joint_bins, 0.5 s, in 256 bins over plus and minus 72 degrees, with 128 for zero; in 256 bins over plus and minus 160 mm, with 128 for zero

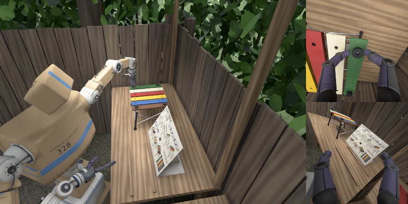R joints 21 39 -38 140 -41 -16 126, 274 2 292, 23 95 -22, 91 -13 39, 126, tips 0 -74 146, 0 74 147. L joints -7 109 -76 41 -13 68 34, 54 825 238, 0 0 -100, -67 74 0, 36, tips 0 26 146, 0 -26 147. Torso joints 506. Base. Camera 730 -492 1151, -27 75 -60, 94 35 1

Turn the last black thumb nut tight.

128 128 128 128 128 128 127 255 128 128 128 128 128 128 116 121 150 112 94 132 210 72 128 128 128 128 128 128 129 128 128 128
